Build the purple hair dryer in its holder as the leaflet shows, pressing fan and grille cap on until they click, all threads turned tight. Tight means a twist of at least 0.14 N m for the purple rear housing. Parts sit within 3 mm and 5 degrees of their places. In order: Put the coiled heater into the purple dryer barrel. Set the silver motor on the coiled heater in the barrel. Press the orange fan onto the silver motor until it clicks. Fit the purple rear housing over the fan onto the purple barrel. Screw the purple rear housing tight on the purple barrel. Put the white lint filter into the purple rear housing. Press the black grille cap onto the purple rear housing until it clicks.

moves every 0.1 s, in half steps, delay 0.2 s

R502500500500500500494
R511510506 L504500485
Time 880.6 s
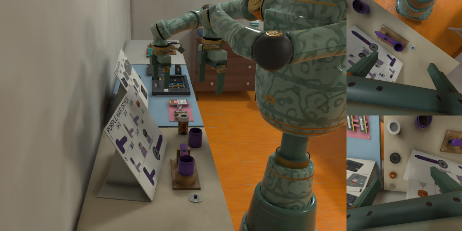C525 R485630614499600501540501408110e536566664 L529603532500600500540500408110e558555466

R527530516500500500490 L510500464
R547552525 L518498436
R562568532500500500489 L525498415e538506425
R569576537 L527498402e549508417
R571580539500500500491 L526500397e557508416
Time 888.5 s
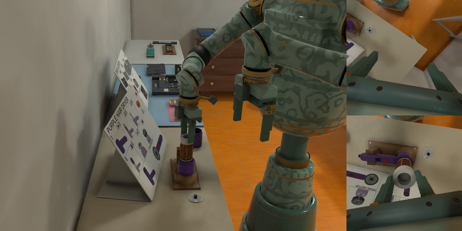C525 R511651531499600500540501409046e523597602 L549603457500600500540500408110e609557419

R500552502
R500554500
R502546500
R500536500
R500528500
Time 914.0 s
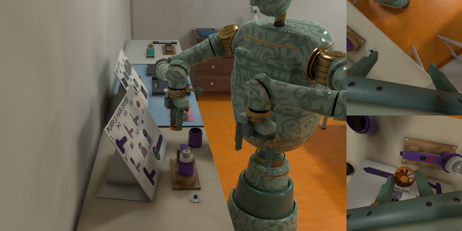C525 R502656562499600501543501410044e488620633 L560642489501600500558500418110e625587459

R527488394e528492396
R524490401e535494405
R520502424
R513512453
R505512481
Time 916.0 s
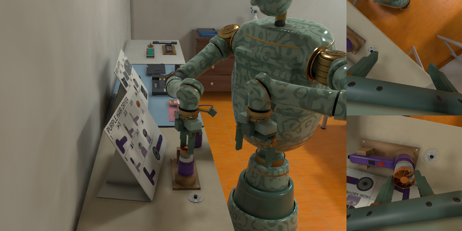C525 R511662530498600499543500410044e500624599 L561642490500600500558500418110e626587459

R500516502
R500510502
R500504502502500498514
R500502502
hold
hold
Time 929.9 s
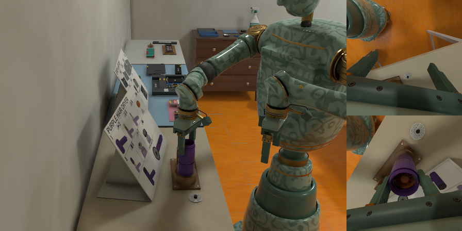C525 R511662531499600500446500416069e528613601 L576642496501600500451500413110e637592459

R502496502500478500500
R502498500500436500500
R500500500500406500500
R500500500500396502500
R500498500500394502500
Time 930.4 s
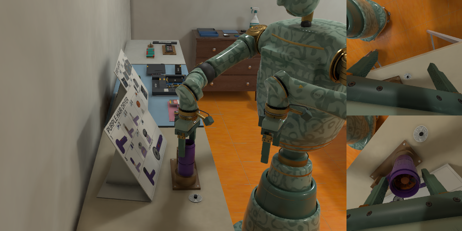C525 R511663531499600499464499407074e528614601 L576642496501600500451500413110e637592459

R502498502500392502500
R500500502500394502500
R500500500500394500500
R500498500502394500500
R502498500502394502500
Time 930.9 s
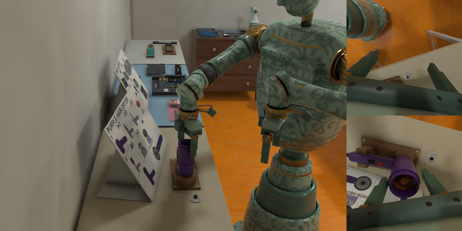C525 R511663531499600499556500417074e529615601 L576642496501600500451501413110e637592459

R502500502500394502500
R500500502500394500500
R498500502500394502500
R500500500500394502500
R502498500500392502500
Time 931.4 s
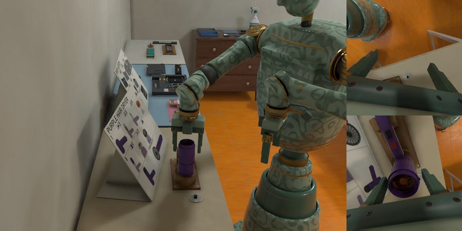C525 R511663531499600499600501499074e530616600 L576642496501600500451500413110e637592459

R502498500500392500500
R500500500500394500500
R500500502500394502500
R500498502500394502500
R500498500500394502500
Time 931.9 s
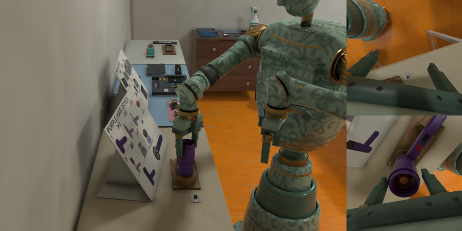C525 R511663531500600499557501582074e531617600 L576642496501600500451500413110e637592459

R500500500500392502500
R502500500500394502500
R502498500500394502500
R500498500500394500500
R500500502500394500500
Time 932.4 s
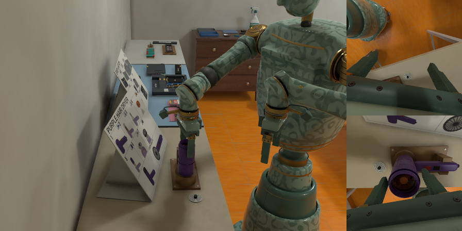C525 R511663531499600499473500596074e531618600 L576642496501600500451501413110e637592459

R500500502500394502500
R500500502500402502500
R502498500500420500500
R502498500500446500500
R500500500500476500500
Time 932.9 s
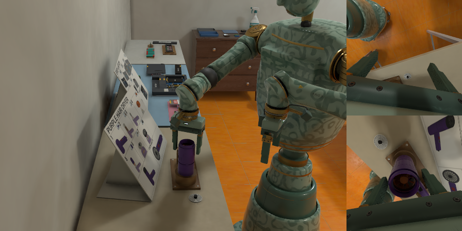C525 R511663531499600499403499525074e531619600 L576642496501600500451501413110e637592459

hold
R500500502500500500500
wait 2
R502498500
R502498500500500500480
hold
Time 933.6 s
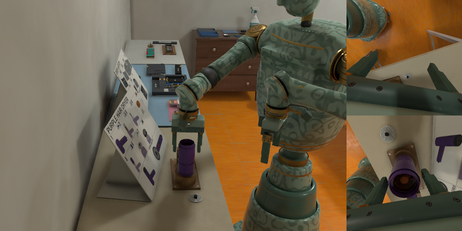C525 R511663531499600499400499501074e532619600 L576642496501600500451501413110e637592459

hold
hold
R500500500500502500500
R500504500500516500494
R500506500500536500500
R500508502500568500500
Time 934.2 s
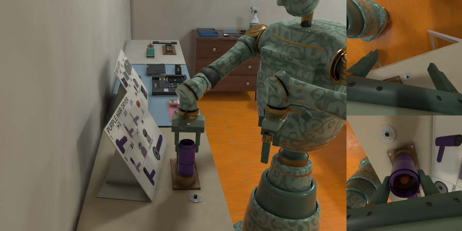C525 R511663531499600499400499502058e532618599 L576642496501600500451500413110e637592459

R500508502500596500500
R500508502500610500500
R500508502500612500500
R500508500500614498500
R500508500498612498500
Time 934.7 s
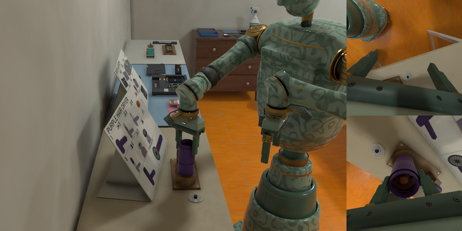C525 R511663531499600500428499570058e531618599 L576642496501600500451500413110e637592459

R502506500498614498500 L500500500
R502506500498614498500e504508501
R502506500498614498500
R502506500498614498500
R502506500498614498500
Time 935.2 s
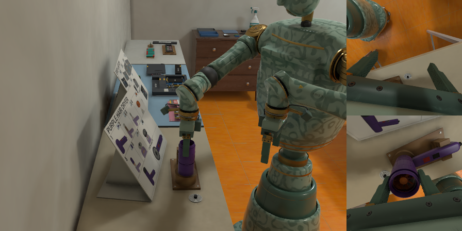C525 R511663531499600500522500598058e531618599 L576642496501600500451500413110e637592459

R500506500496614499500
R500506500496612501500
R500506500498612500500
R500506500498614500500
R500506500498614500500
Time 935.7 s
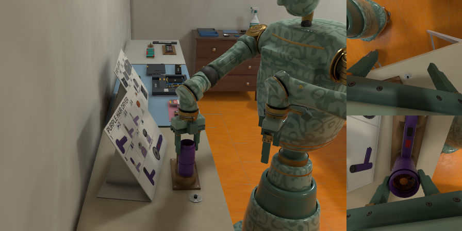C525 R511663531499600500591501542058e531617599 L576642496501600500451500413110e637592459

R500506500498612500500
R500506500498614500500
R500506500498614500500
R500506500498614500500
R500506500498614500500
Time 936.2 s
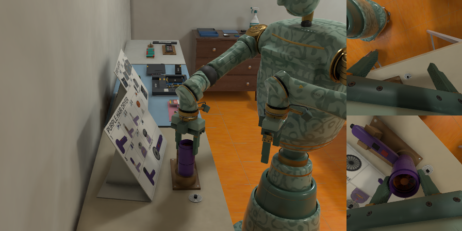C525 R511663531499600500577501436058e530616600 L576642496501600500451500413110e637592459

R500506500498612500500
R500504500498612500500
R500504500498610500500
R500504500498596500500
R500504500498574500500
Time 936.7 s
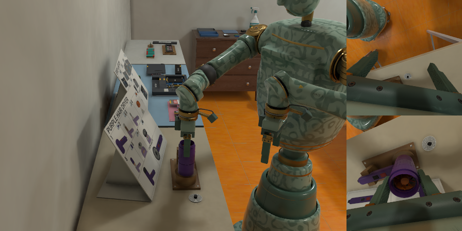C525 R511663531499600500486500401058e530615600 L576642496501600500451500413110e637592459

R500504500498542500500e503510506
R500504500498516500500
R500504500498504500500
hold
R500504500498500500516
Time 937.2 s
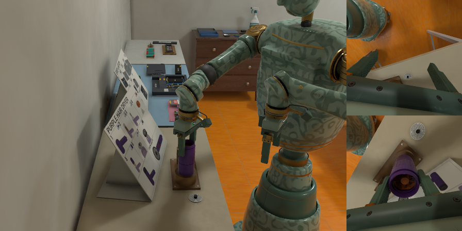C525 R511663531499600500445500417058e530615600 L576642496501600500451500413110e637592459

hold
hold
hold
R500498502498494500500
R500498502500458500500
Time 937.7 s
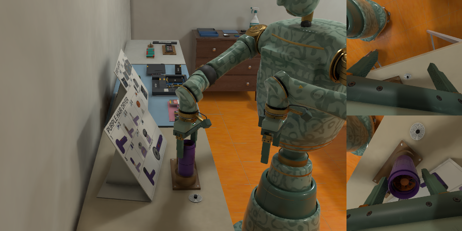C525 R511664530499600500444499417074e530616600 L576643496501600500451501413110e637592459

R500500500500418500500
R502500500500398502500
R502500502500394502500
R500498502500392500500
R500500500500394500500
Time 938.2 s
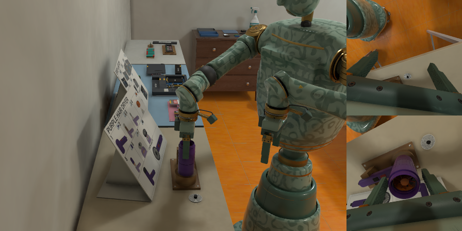C525 R511664531499600499500499400074e530616600 L576643496501600500451501413110e637592459

R502500500500394502500
R502500500500394502500
R500498500500394502500
R500498500502394502500
R500498502502394502500
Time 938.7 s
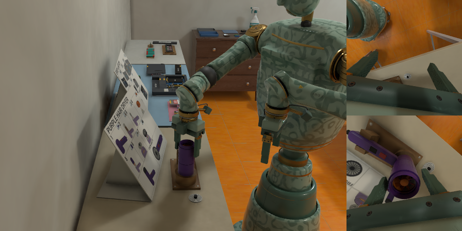C525 R511664531499600499583500444074e531617600 L576643496501600500451501413110e637592459

R500498502500392500500
R500500500500394500500
R500500500500394502500
R502500500500394502500
R502498502500394502500
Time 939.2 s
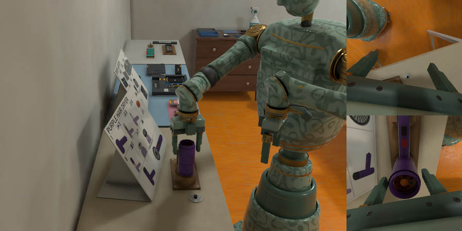C525 R511664531499600499593501536074e531618600 L576642496501600500451500413110e637592459

R502498502500394500500
R500500500500392500500
R500500500500394502500
R500500500500394502500
R500498502500394502500
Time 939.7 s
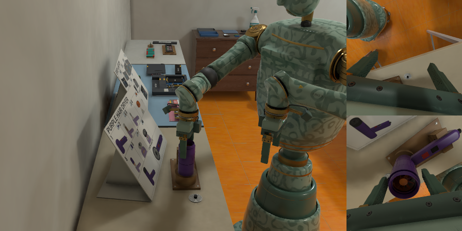C525 R511664531499600499522501598074e531618600 L576643496501600500451500413110e637592459

R500500502500394502500
R500500500500394502500
R500500500500394502500
R502498500500394500500
R500498502502396500500
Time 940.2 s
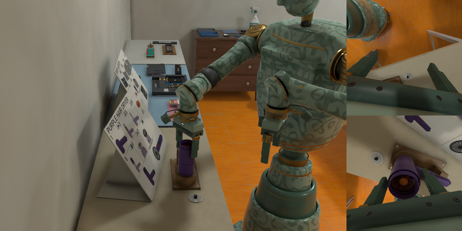C525 R511664531499600499432500573074e532619600 L576643496501600500451501413110e637592459

R500498502500410502500
R500498500500432502500
R500500500500462500500
hold
hold
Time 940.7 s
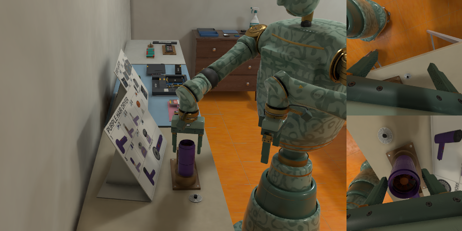C525 R511664531499600500400499504074e532619599 L576643496501600500451500413110e637592459

hold
R502498502500500500480
hold
hold
R500500500
R500502500500508500500
